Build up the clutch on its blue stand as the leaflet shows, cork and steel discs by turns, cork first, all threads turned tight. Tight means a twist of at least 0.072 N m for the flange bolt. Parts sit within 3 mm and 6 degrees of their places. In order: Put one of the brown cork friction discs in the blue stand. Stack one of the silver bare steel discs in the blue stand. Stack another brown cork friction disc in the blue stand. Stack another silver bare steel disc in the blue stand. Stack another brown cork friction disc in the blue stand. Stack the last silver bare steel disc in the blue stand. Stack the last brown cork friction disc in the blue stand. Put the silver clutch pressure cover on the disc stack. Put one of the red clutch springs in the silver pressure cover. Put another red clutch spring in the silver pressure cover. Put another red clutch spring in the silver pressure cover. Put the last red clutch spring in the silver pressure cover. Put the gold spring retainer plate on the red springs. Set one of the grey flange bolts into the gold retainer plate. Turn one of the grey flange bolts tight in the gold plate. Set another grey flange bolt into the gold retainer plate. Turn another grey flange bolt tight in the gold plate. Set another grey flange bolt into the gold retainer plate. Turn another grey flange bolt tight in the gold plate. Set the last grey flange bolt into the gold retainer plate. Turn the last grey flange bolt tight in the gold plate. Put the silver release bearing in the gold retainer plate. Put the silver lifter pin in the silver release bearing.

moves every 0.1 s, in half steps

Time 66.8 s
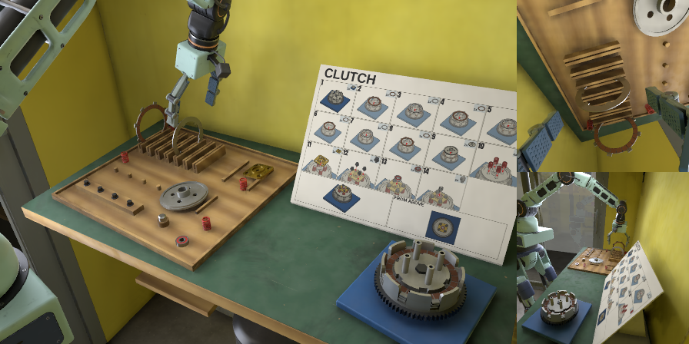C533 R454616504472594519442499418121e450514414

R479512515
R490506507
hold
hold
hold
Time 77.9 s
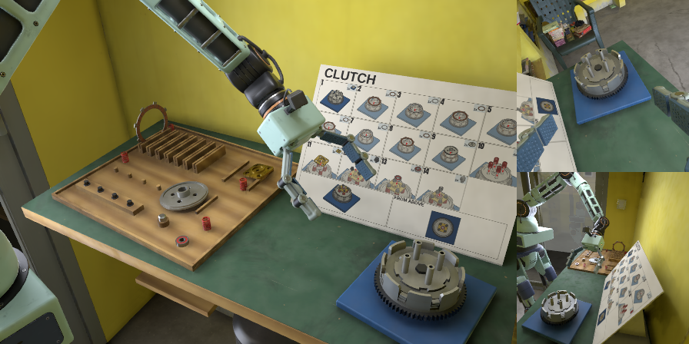C533 R530616414555564446428504431134e438510417

R421498579525492520500
R421498577526490518500
R421498577526490518500
R418498580526490518500
R420498581525490520500
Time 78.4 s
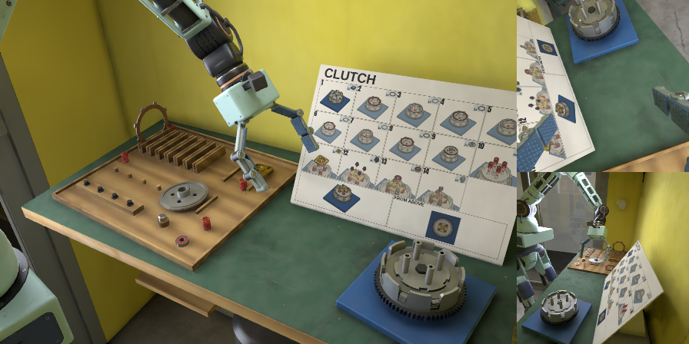C533 R508615435547583469434510426134e432498408

R420500581525490520500
R423498580526490518500
R421498579526490518500
R419498578525490520500
R421498579525490520500
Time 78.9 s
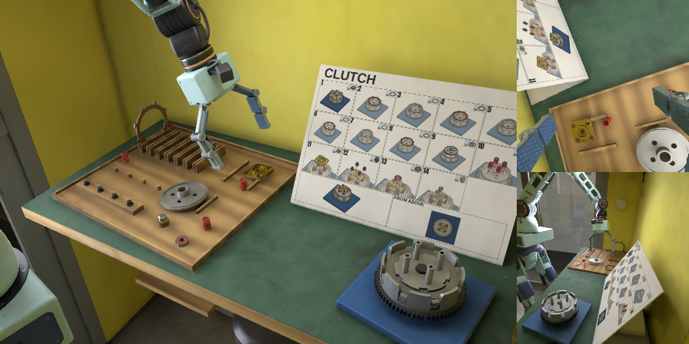C533 R485614457534594494439517423134e430492402

R421496579526490518500
R421496579526490518500
R421498577526488518500
R421498579526488518500
R418496580526490518500
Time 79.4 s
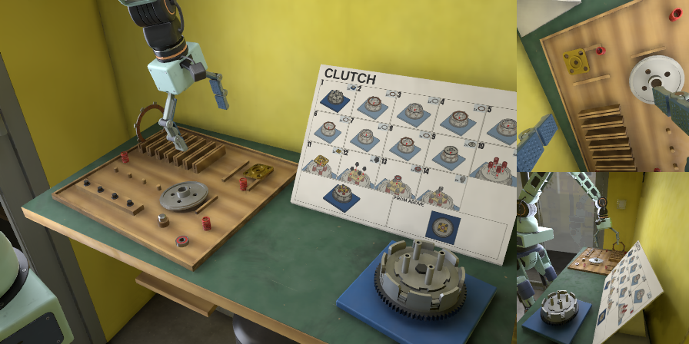C533 R463613478517597519444526422134e430490400

R420496581526490518500
R423498578526488518500
R421498577526488518500
R424500576524490517500
R424504576521492514500
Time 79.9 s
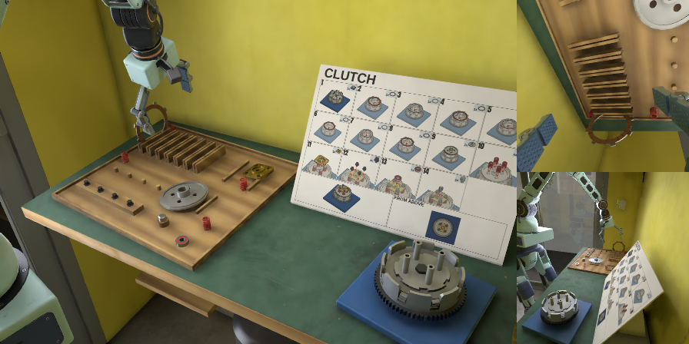C533 R441612500499591542446535423134e434494402

R429512571516494511500
R433518566510496507500
R441522558507498504500e474530545
R454524545e469526541
R468518532
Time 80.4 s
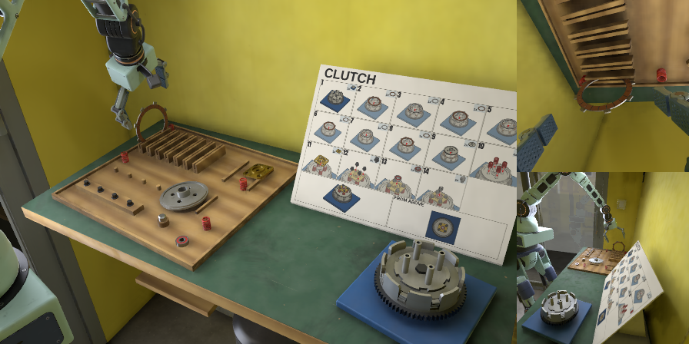C533 R424617516492587549447538424134e430502413

R484510520
R491504508
hold
hold
hold
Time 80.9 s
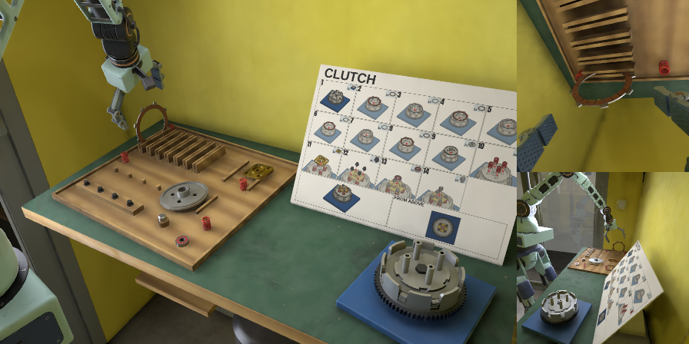C533 R421618519493587549446538425134e428503416

hold
hold
R503508503
R505520506
R508534509
R509544511
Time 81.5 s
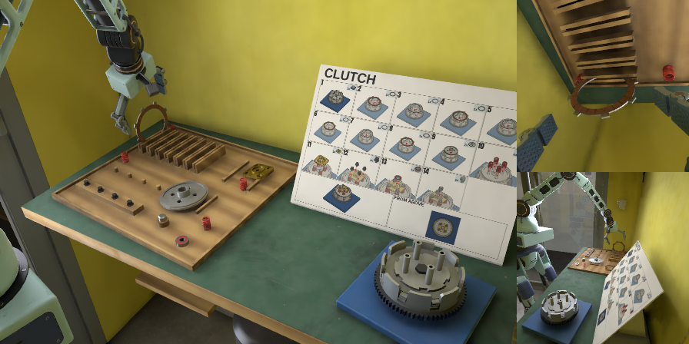C533 R422624521493587549446538425134e429506418

R511546514
R511544514
R509536513500500500500
R508530509
R505520506
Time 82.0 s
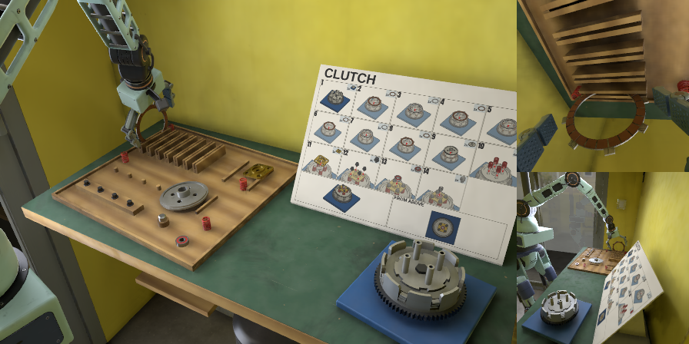C533 R425634524492587549446538424134e431515423

R503512505
R501506502
hold
hold
R500498500500500500484
R500500500
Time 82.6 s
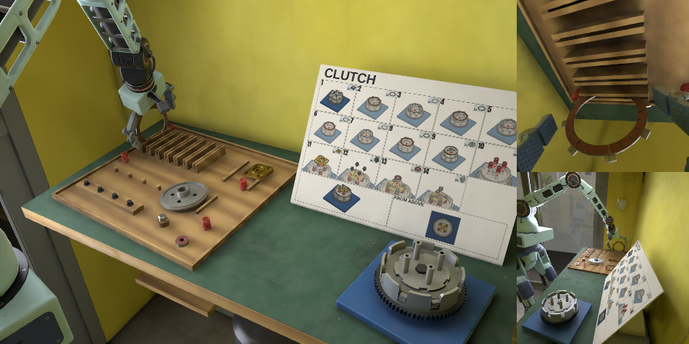C533 R425635524492587549446538425134e432516424

hold
hold
hold
hold
R500500500500500500496
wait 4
R498492499
R497480497
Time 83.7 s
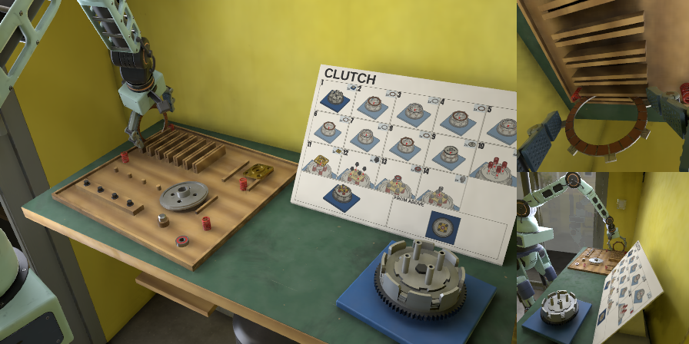C533 R425635524492587549446538425122e432515424

R496462493
R497450489498500499500
R506444479497502497500
R520448468493502494500
R539462451488504490500
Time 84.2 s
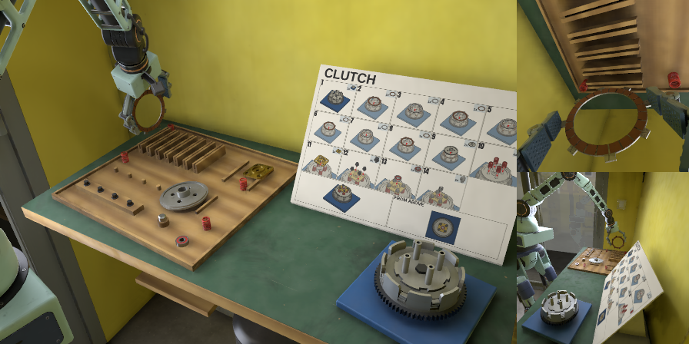C533 R426622519495588547447538424122e429505417

R556480437481506486500
R566490430480506484500
R576496424478506483500
R579498421476508481500
R580498419476508481500
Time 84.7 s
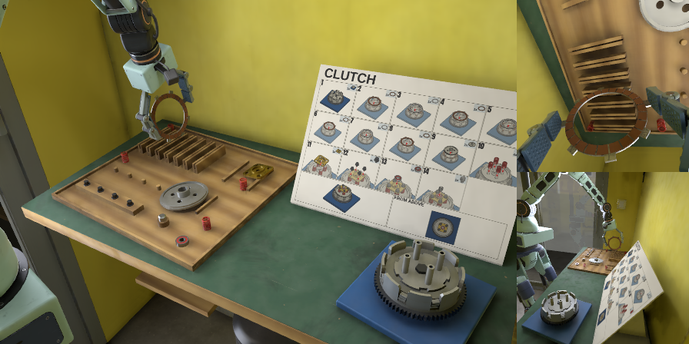C533 R445618500511595530447532421122e426498411

R577498420476508481500e479488492
R581498422476508481500
R577498420476508481500
R580498419476508481500
R579496421476506481500
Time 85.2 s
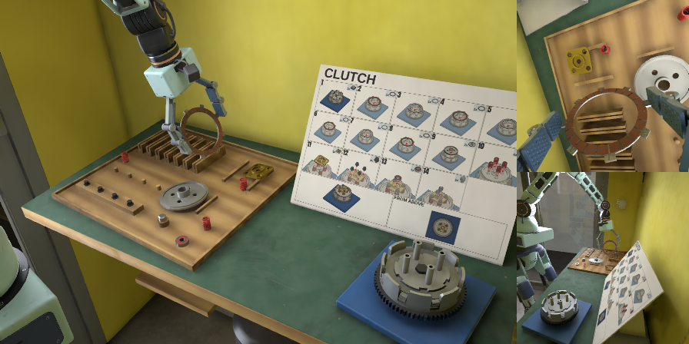C533 R467618478529595509447524419122e423495408

R579498421476506481500
R579496421477508479500
R577498420477508479500
R578498419476508481500
R580496419476508481500
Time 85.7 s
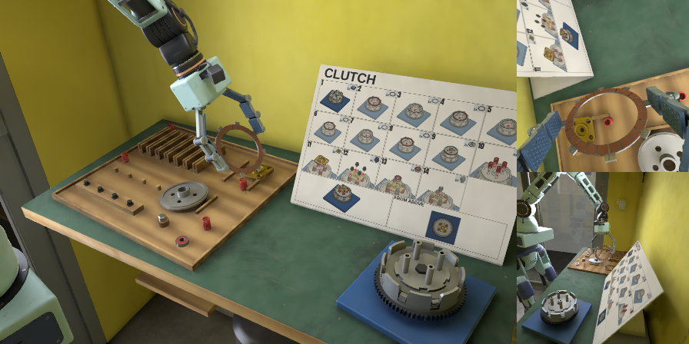C533 R488617456546588487445516418122e422496410

R577496420476508481500e496518522
R577496422476506481500
R577496420476506481500
R577496420479508479500
R577496420479508479500
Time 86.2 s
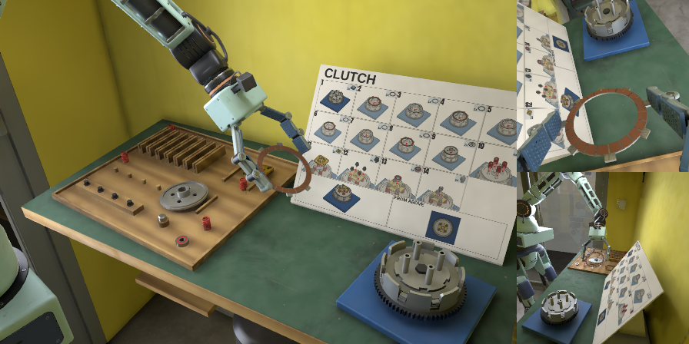C533 R510616434558574466441509420122e424502416

R577496422478506481500
R577496422478506481500
R577496422476506481500
R577496420476508481500
R577496422478506481500
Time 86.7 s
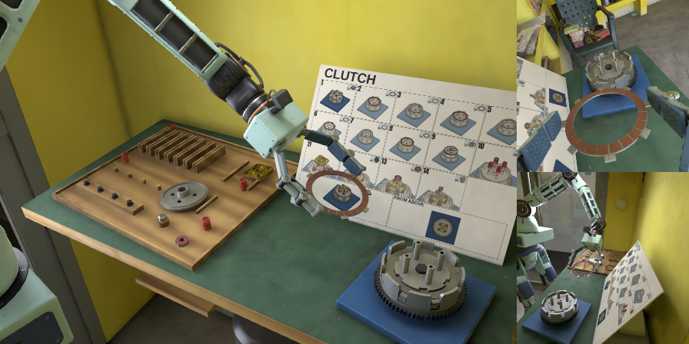C533 R529615415566556450438504422122e429514424

R577498422480506482500e524566532
R574502426482506482500e530570527
R571510429486504485500
R565518435490502491500
R554524443495500496500
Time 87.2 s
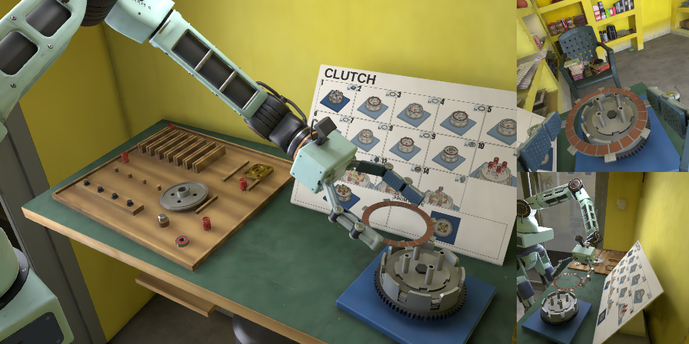C533 R552616393570535437433500426122e440531429

R542528456
R528522469
R518514482
R509506492
hold
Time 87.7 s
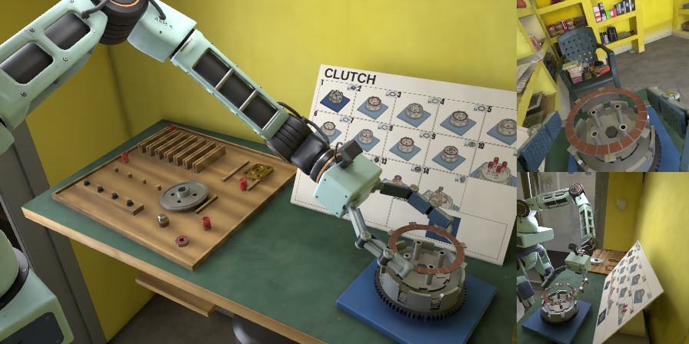C533 R559621385570535438433500425122e446537428

hold
hold
R500506500498500499500
R500514500
R498522499501500498500
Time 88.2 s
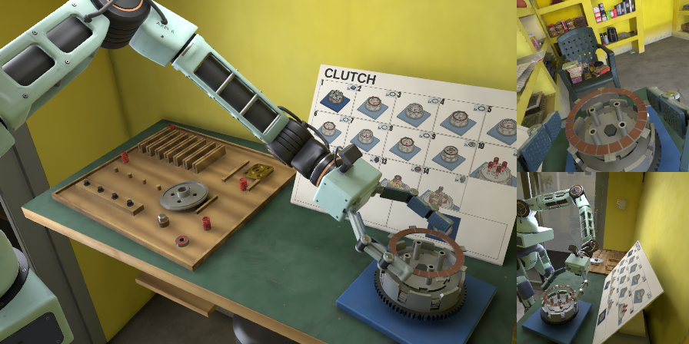C533 R559623385570534437433500425122e446538429

R498528499501500498500
R500528500
R500524500
R500514500
R500508500
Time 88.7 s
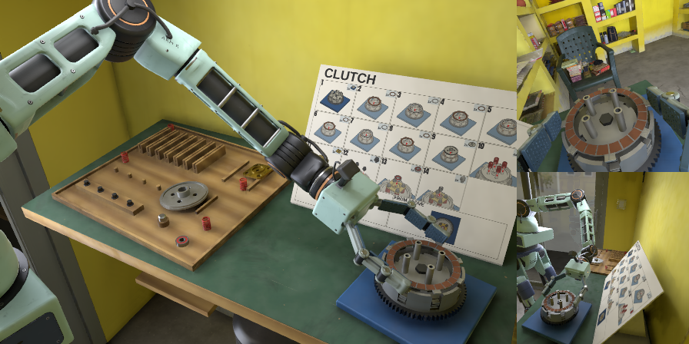C533 R559629385570533437433500425122e447544430

hold
hold
hold
R500498500500500500512
hold
hold
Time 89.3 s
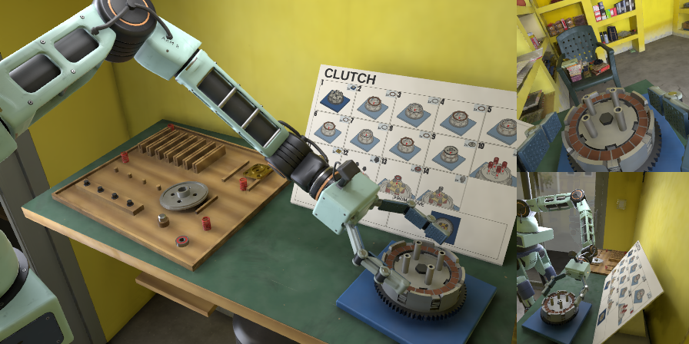C533 R559629385570534437433500425130e447544430

hold
hold
hold
R498492501
R495482503
R490468507
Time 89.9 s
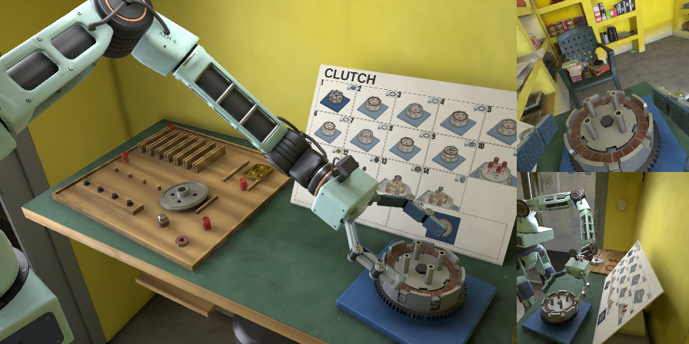C533 R558627385570534437433500425134e446542430

R481462515502502501460
R465464527507502506460
R449472539512502510460
R432486549517506513460
R421502556518506516460
